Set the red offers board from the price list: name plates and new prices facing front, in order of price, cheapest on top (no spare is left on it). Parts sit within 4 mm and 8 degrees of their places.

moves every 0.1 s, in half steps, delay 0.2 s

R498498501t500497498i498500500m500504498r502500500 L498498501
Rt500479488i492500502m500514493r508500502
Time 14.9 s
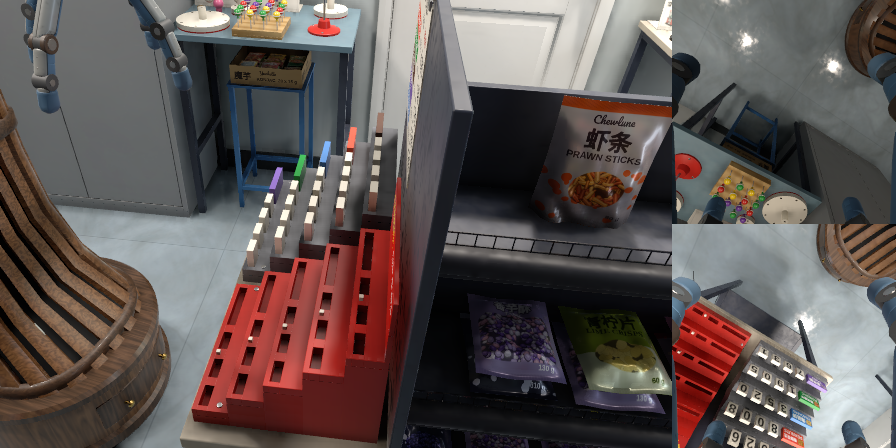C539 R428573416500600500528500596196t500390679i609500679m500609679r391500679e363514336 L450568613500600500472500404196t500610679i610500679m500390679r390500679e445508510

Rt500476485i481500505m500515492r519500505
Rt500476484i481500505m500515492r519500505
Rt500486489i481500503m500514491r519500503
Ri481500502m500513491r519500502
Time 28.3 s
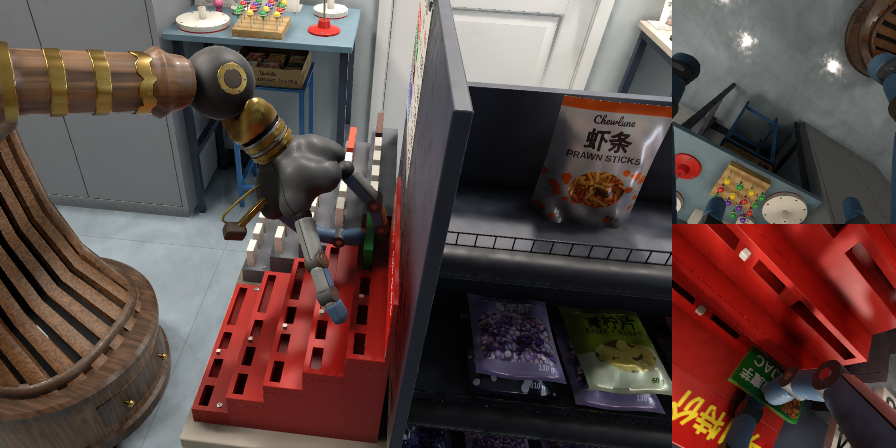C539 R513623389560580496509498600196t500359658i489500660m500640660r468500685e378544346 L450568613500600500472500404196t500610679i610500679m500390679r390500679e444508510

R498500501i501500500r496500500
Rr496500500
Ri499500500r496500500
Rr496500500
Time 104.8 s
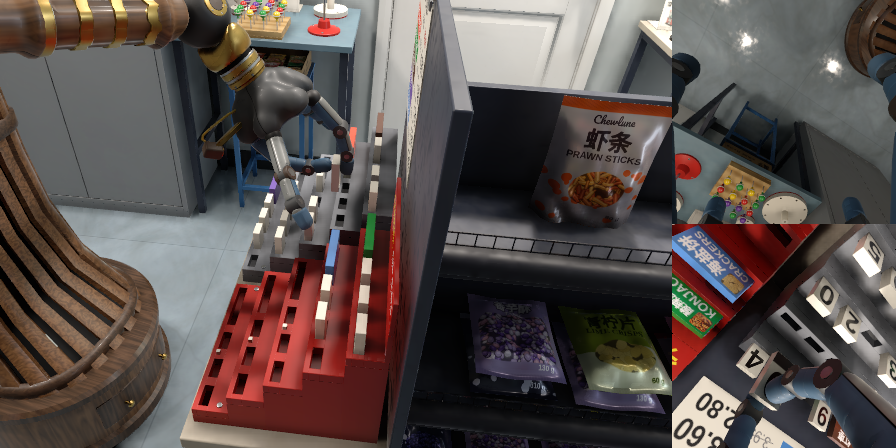C539 R501614418560580494509500600196t500358658i490500661m500640660r469501684e384537351 L450568613500600500472500404196t500610679i610500679m500390679r390500679e445508510

R489498393e447494460
R487498394e448494463
R487498394e450496467
R489498393e459496475
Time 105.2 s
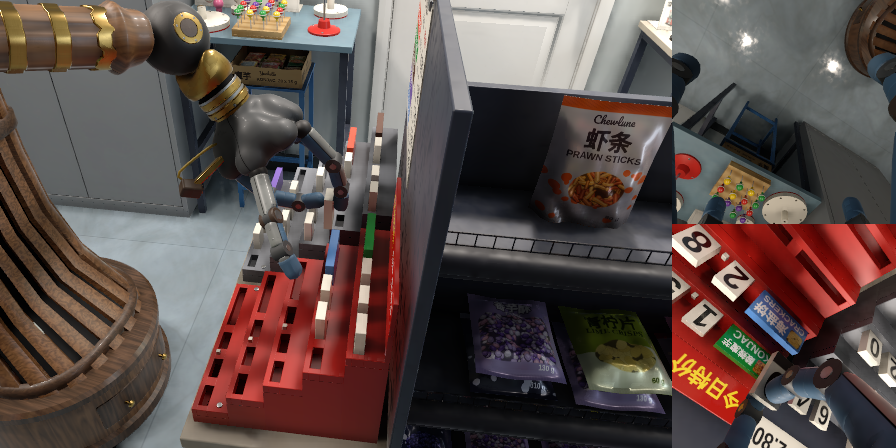C539 R498614391560580494509500600196t500358658i490500661m500640660r469501684e369535338 L450568613500600500472500404196t500610679i610500679m500390679r390500679e445508510

R489498393e459494476
R489498393e463496480
R488500398e469502484
R492512409e479510490
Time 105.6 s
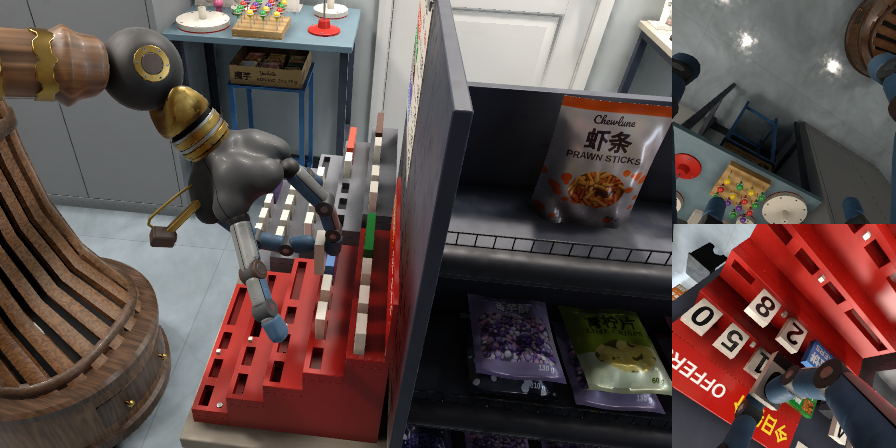C539 R496614367560580494509500600196t500358658i490500661m500640660r469501684e358533332 L450568613500600500472500404196t500610679i610500679m500390679r390500679e444508510

R497532429e490524497
R505546460e508534505
R509550488e514534510
R505540502
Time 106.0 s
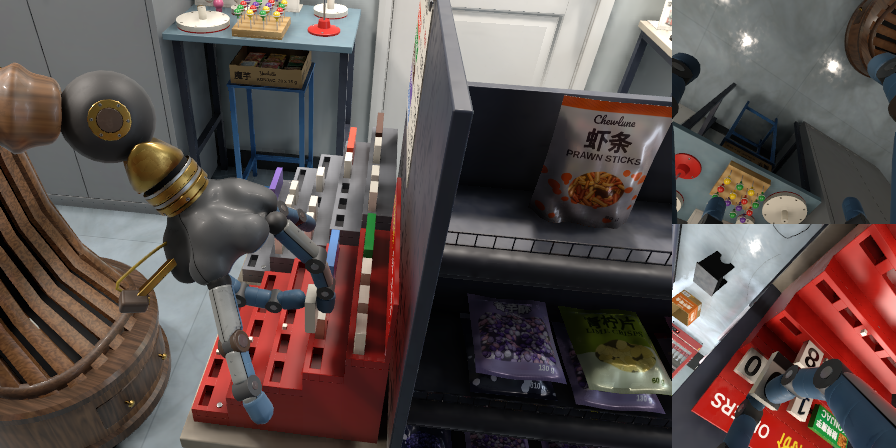C539 R495619349560580495509500600196t500358658i490500661m500640660r469501684e354537330 L450568613500600500472500404196t500610679i610500679m500390679r390500679e445508510

R501524504
R497510503
hold
hold
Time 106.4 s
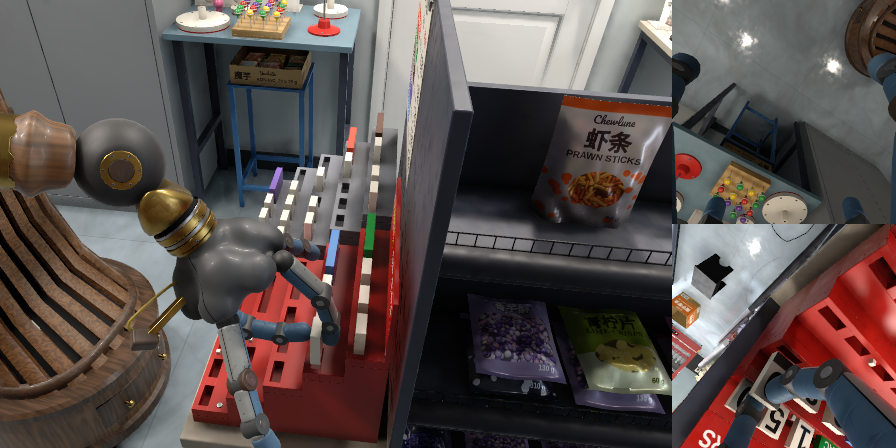C539 R497627349560580495509500600196t500358658i490500661m500640660r469501684e356541331 L450568613500600500472500404196t500610679i610500679m500390679r390500679e445508510

hold
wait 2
R499496503
R499496504
hold
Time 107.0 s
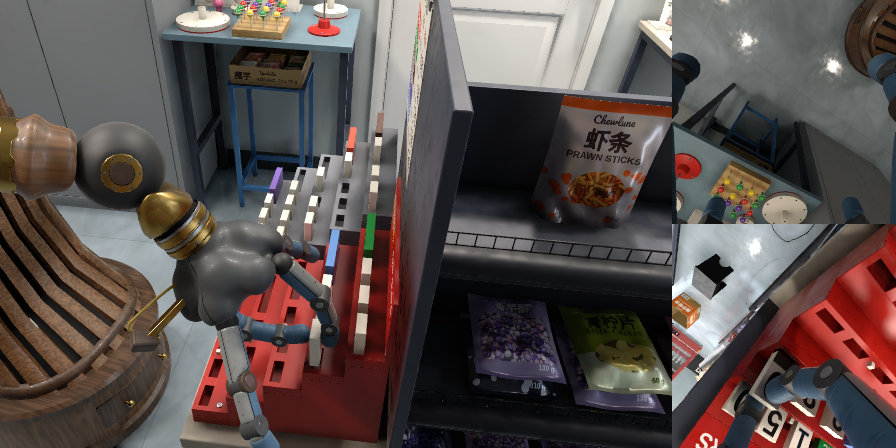C539 R497627349560580494509500600196t500358658i490500661m500640660r469501684e356541331 L450568613500600500472500404196t500610679i610500679m500390679r390500679e444508510

R499498503
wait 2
R498500501
R498504501
R499506503
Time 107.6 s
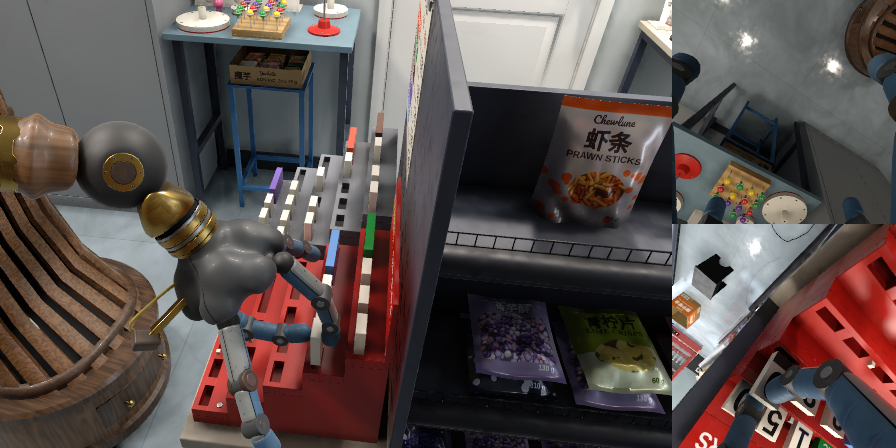C539 R497627349560580494509500600196t500358658i490500661m500640660r469501684e356541331 L450568613500600500472500404196t500610679i610500679m500390679r390500679e444508510

R499506503
R498510501
R496512501
R497512503
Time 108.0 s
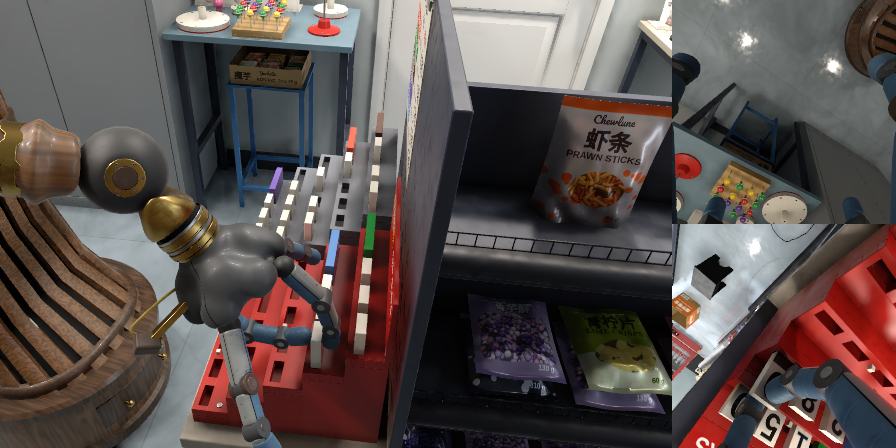C539 R497629349560580494509500600196t500358658i490500661m500640660r469501684e356542332 L450568613500600500472500404196t500610679i610500679m500390679r390500679e444508510

R497510503
R499506503
R498500501
hold
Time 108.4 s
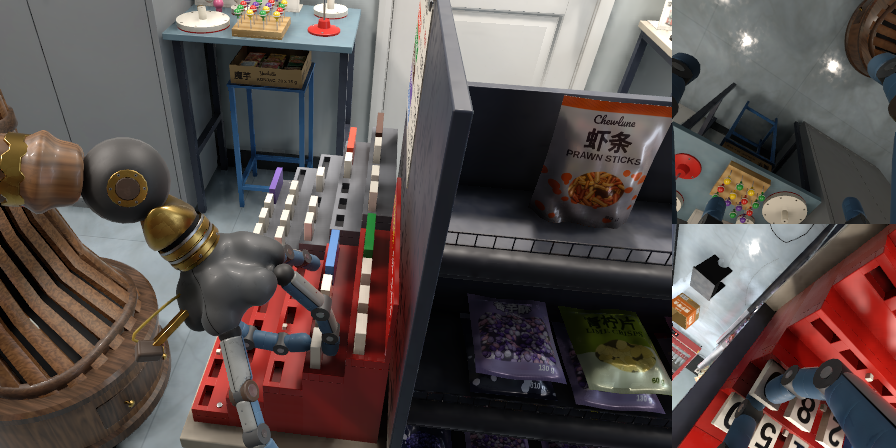C539 R497632349560580494509500600196t500358658i490500661m500640660r469501684e356544332 L450568613500600500472500404196t500610679i610500679m500390679r390500679e444508510

hold
Rr496500500
Ri499500500
Rr496500500
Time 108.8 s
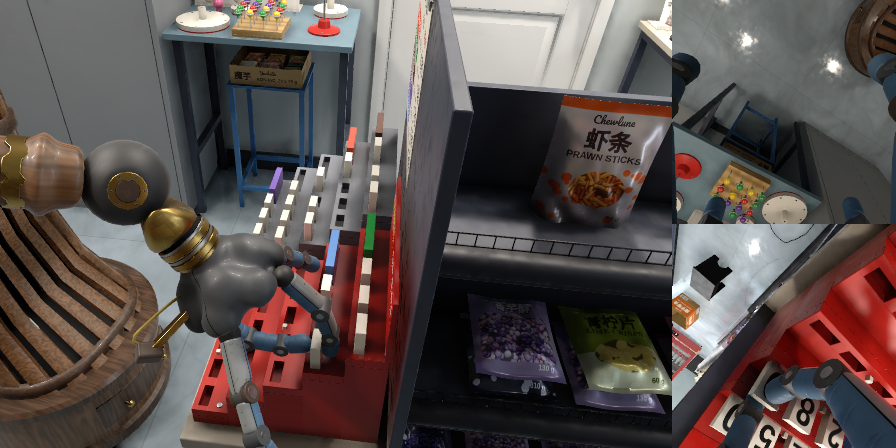C539 R497632349560580494509500600196t500358658i490500660m500640660r468501684e356544332 L450568613500600500472500404196t500610679i610500679m500390679r390500679e444508510

Rr496500500
Rr496500500
Rr496500500
Rr496500499
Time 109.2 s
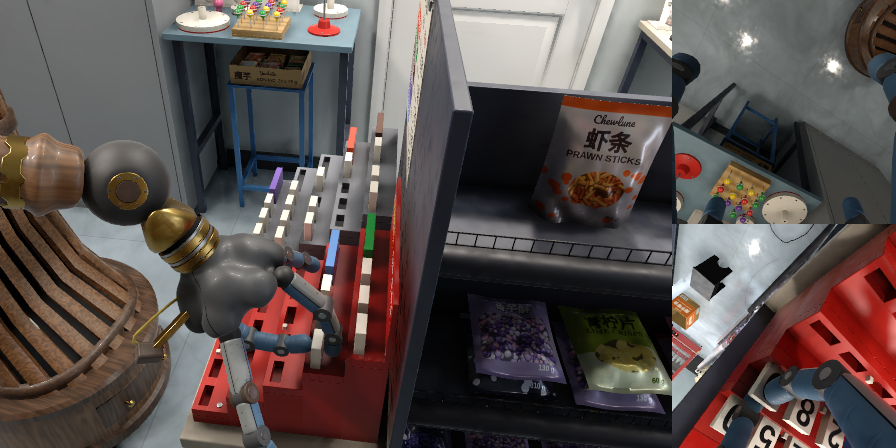C539 R497632349560580494509500600196t500358658i489500660m500640660r463501683e356544332 L450568613500600500472500404196t500610679i610500679m500390679r390500679e444508510

Rr496500499
Rr496499499
Rr496499499
Rr496500499
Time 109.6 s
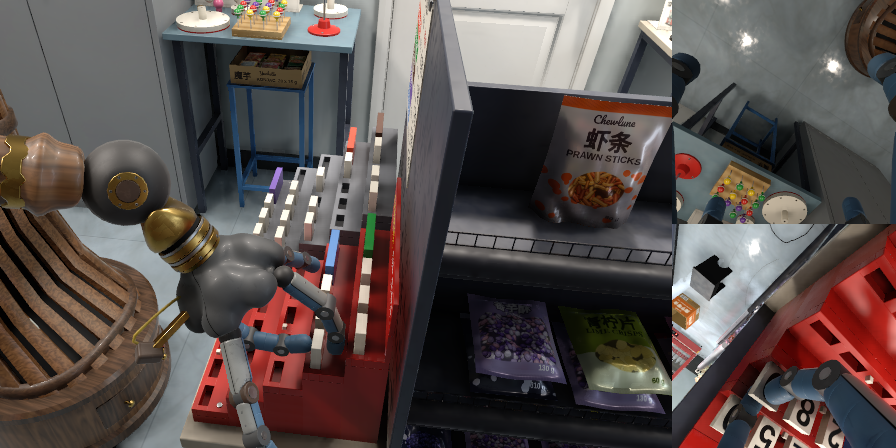C539 R497632349560580494509500600196t500358658i489500660m500640660r460501683e356544332 L450568613500600500472500404196t500610679i610500679m500390679r390500679e444508510

Rr498500499
Rr498500499
R494488502r499500499
R491474503r499500499
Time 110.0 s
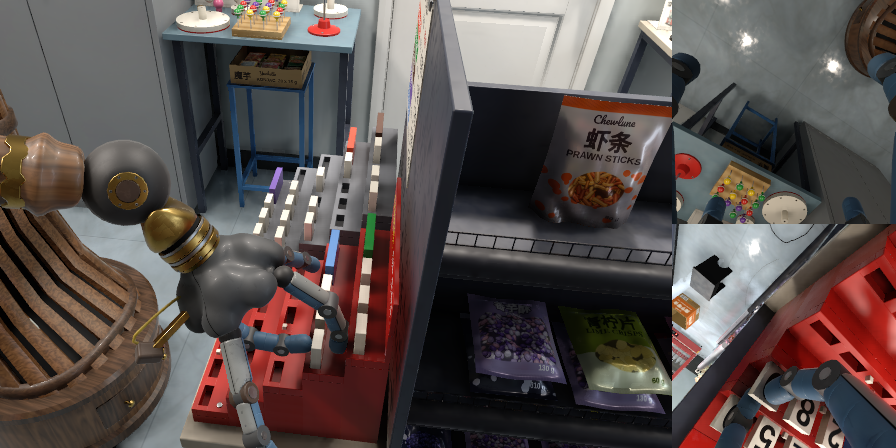C539 R497632349560580494509500600196t500358658i489500660m500640660r455500681e356544332 L450568613500600500472500404196t500610679i610500679m500390679r390500679e444508510

R491456503r500500499e499474496
R489446510r501500499e496464495
R485452535
R481470564r500500499
